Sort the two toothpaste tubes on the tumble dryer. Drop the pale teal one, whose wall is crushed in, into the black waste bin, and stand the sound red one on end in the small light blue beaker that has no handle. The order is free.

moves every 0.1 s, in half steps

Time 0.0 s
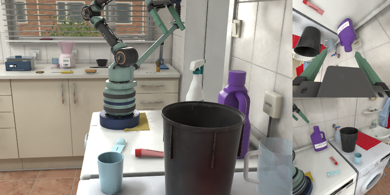C516 R525516523550579463572487569080

R500500500500500500482
R496510494500504500500
R488524484500508500500
R477544469500516500500
R467564455502524502500
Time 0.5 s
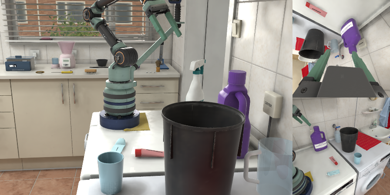C516 R522523518546579459577487562062

R458576447504528504500
R454580443504530504500
R450582442508532506500
R446582444512532508500
R444582446514530510500
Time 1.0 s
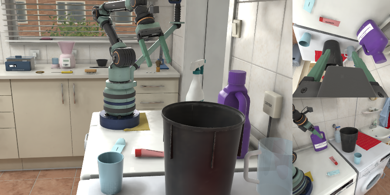C516 R510545504530584455592488537062

R444582448516528509500
R444586450518528511500
R445588456520526509500
R443590462520524509500
R443590470522522509500
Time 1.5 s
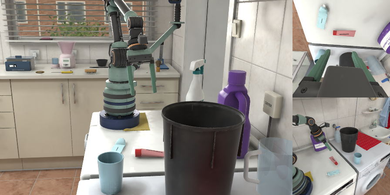C516 R496568493512593466599492512062

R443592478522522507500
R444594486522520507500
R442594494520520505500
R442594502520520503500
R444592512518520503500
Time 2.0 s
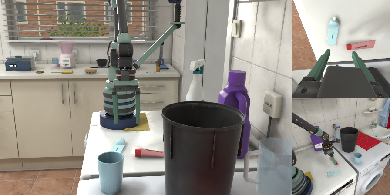C516 R482594491502599485600496492062

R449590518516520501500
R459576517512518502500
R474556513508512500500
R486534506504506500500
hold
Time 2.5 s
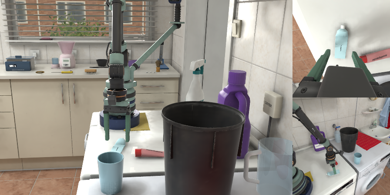C516 R475609495500600493598498481062

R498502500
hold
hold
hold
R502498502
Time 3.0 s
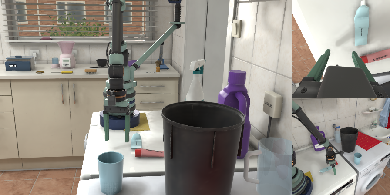C516 R475609495500600493598498481062

R514492510504494500500
R531488521508488500500
R555492536514482502500
R570498548518478503500
R559506544516480503500
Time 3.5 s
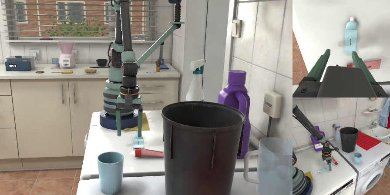C516 R487607503499600504600501495062

R539512535510486504500
R519510519504492502500
hold
hold
hold
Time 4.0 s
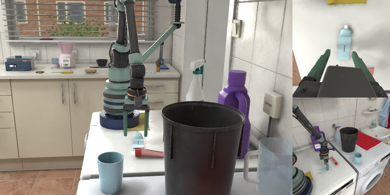C516 R490609507498600507600502500062

hold
hold
R510518494496498498494
R518534487490496496500
R514540490490496496500
R506534496494498498500
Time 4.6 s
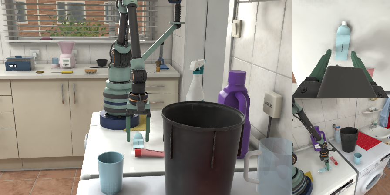C516 R493615505499600502600501501056

R502520498
hold
R500500500
hold
R500500500500500500480
hold
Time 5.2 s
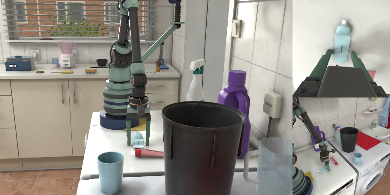C516 R493617505500600501600500502056

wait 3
R500500500500500500497
hold
hold
R504484492496504498495
R509466480494510498500
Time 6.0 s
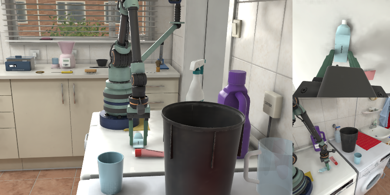C516 R493617504500600500600500501039

R519450465488518494500
R527440455484524493500
R529438453480528489500
R529440457478528487500
R529444461480528485500
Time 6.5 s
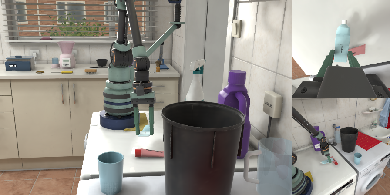C516 R499601493507598483597490480038

R527446461480530485500
R525446461481530483500
R525446463481528481500
R525446465483528481500
R523446465485528478500
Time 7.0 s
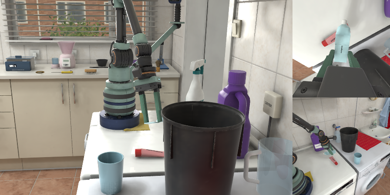C516 R506587483516592464586469458038

R523446465487528478500
R523448465487528476500
R523448463489530476500
R521448463491530476500
R521450463493528476500
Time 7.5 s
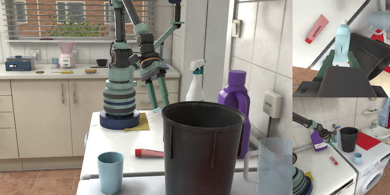C516 R512572474523584450563448442038

R521452461495528474500
R519454461497530474500
R519456461497528474500
R517458461499528474500
R517460461501528474500
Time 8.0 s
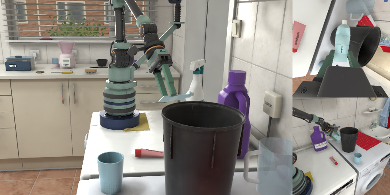C516 R518560463527576441532435431038

R517462461503528474500
R517466461503528474500
R515468462505528474500
R513470462507528474500
R513474464507528474500
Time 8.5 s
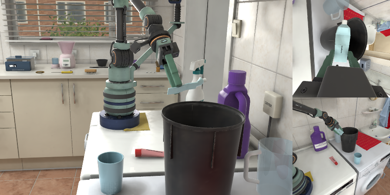C516 R522551453529573438497436424038

R513478464507528474500
R513482466509528474500
R511484466509528476500
R511488468509528476500
R511492468509528476500
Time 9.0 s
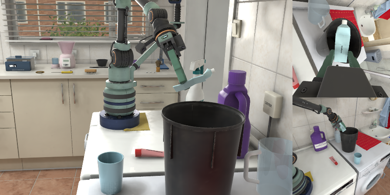C516 R525546444529571436462447424038

R509496470509528476500
R509498472511528476500
R507502474511528476500
R507508476511528476500
R507514478509528476500
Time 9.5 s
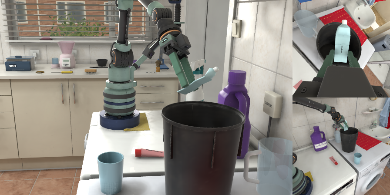C516 R528547436528572436434467433038

R507518480509528476500
R505522482509528476500
R505530484511528476500
R506540488509526476500
R506546488507524478500
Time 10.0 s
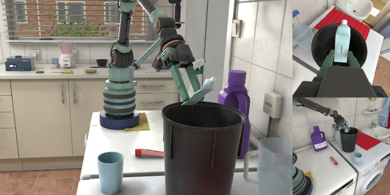C516 R529554432528571436414490451038

R506548488505518482500
R506542490504512488500
R504526494502506494500
hold
R500500500
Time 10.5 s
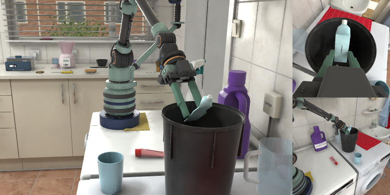C516 R530563430529571435409500460038

hold
R500500500500500500518
R500500500
hold
hold
hold
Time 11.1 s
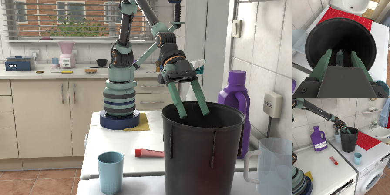C516 R530562430529571435409500460056

hold
hold
hold
hold
hold
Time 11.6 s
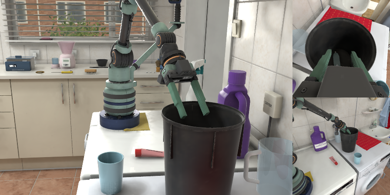C516 R530562430529571435409500460056

R496482504502504498500
R492462510504508494500
R487450518506516486500
R481450527507522480500
R475458533509526478500
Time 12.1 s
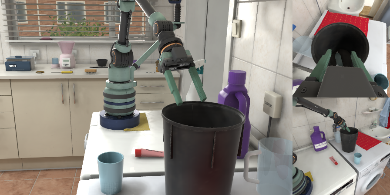C516 R528553433528571435405510470056

R471470537511528478500
R469486539511528478500
R469500541511528478500
R469512541513528478500
R469520539513528478500
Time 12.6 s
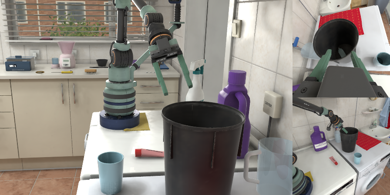C516 R520550444526572435405532497056

R469530539513528480500
R471538539513528480500
R473542539513528480500
R473546537515530480500
R475550535515530482500
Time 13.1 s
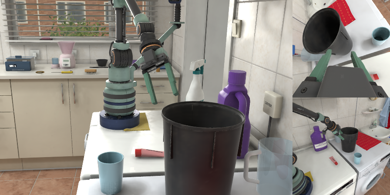C516 R512560454523575438416548527056

R477552535517528483500
R477552535517528483500
R479552533517530483500
R479552533520530485500
R481552533520528487500
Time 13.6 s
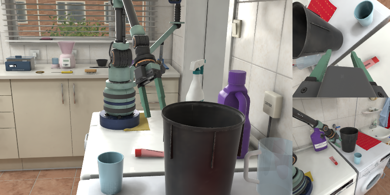C516 R506574463519581445436553555056

R481552531522528489500
R483550531522528489500
R483548531522530491500
R485548532524530491500
R485546530524528493500
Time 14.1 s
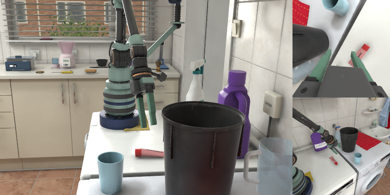C516 R501587472514590458459544580056

R487544530524526495500
R487544530526526497500
R487544530528526499500
R487542530528526501500
R489540528526522503500
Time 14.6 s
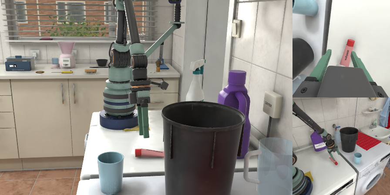C516 R498599480507597478481523595056

R493538522520516503500
R494532514514512502500
R496518508508506502500
R500506502
hold
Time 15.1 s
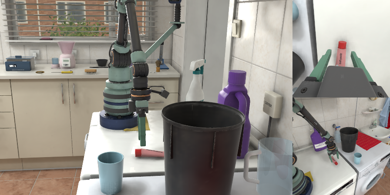C516 R497606483504599489490511599056

R500500500
R500502500500500500491
R500512500
R500522498
R500534498
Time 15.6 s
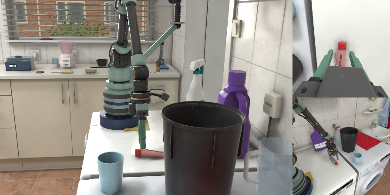C516 R497609483504599489490511599047

R500542498
R502538498
R502526498
R500512500
hold
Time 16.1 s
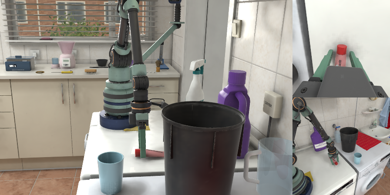C516 R497616483504599489490511599047

R500500500
hold
R500500500500500500477
hold
hold
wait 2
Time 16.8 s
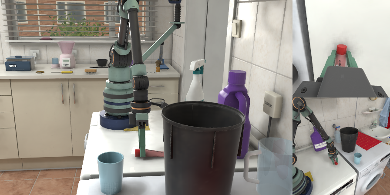C516 R497616483504599489490511599028

hold
hold
R496486494494496498495
R492472488488492498500
R485460478482486499500
R481456471474482499500
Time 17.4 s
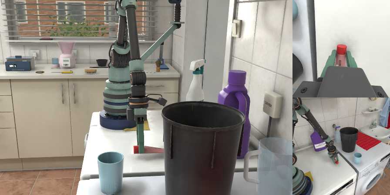C516 R495611480505598481484520597028

R477456469470478501500
R475456467470476505500
R475454465472476507500
R475454463472476509500
R475456463472476513500
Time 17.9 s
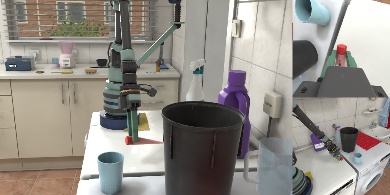C516 R489599471508590457463543583028

R475456465472476515500
R475454465475476517500
R477454467477476519500
R479454467477478519500
R479456467477478521500
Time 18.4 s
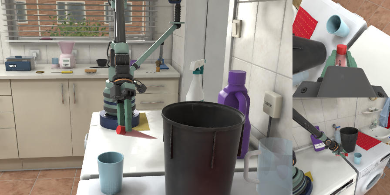C516 R483587462507579439440552560028

R481456467477478523500
R483456467479478523500
R483458467479480523500
R483458469477480525500
R485460470477482525500
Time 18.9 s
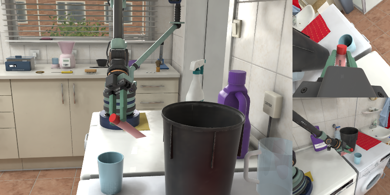C516 R479575453505566425419547536028

R489464470477482525500
R491466470477484525500
R491468472477484527500
R491470474475486527500
R493472476475488525500
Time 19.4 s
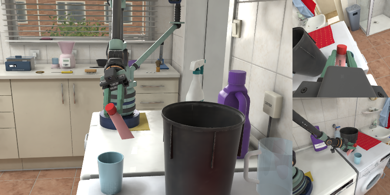C516 R476566445504549413406531513028

R495474476473490525500
R497476476471490525500
R499480478471492523500
R501484480471494521500
R503488480469494521500
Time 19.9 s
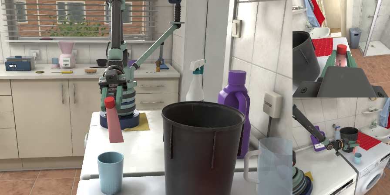C516 R476561439504525403401512499028

R503492480471496519500
R501500482476498515500
R498506484482500509500
R498506490490500504500
hold
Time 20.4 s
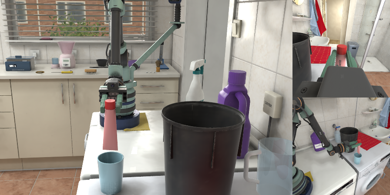C516 R476561435504506400400500496028

hold
hold
R500514502
R500530502
R500546502498500498500
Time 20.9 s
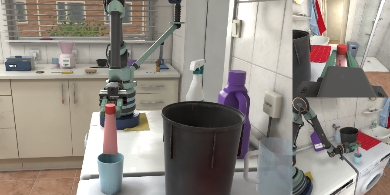C516 R476565435504506400400500496028

R500556500
R500572500500500500500
R500584500
R500576500
R500560500
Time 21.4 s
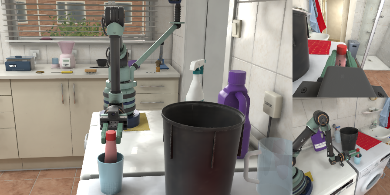C516 R476584435504505400400500496028

R500540500
R500524500
R500512500
hold
hold
hold
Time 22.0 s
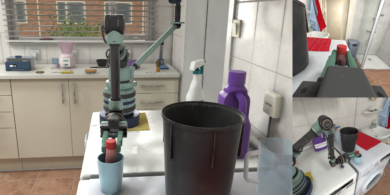C516 R476589435504506400400500496028

R500500500500500500527
hold
hold
hold
R500496510
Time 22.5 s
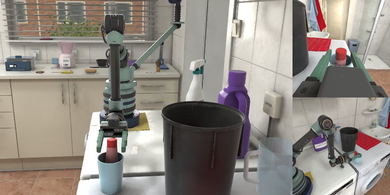C516 R476589435504506400400500496055

R499488526
R499474532506500500500
R499456524518500499500
R500446510526500501500
R500444492532500501500
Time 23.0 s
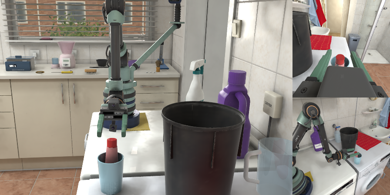C516 R476579441504520402400500496055

R501448480534500501500
R501448476536500501500
R501448474536500501500
R501454478530500501500
R500468486522500501500
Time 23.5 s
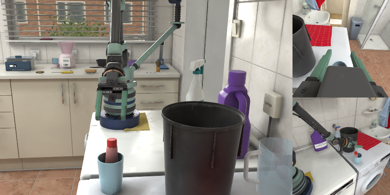C516 R476566434503548412400500496055

R500484494512500500500
hold
hold
hold
hold
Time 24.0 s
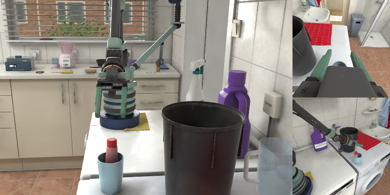C516 R476564434503550414400500497055

hold
hold
hold
hold
hold
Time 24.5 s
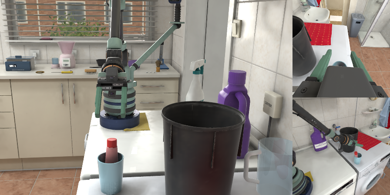C516 R476565434503550414400500496055

done
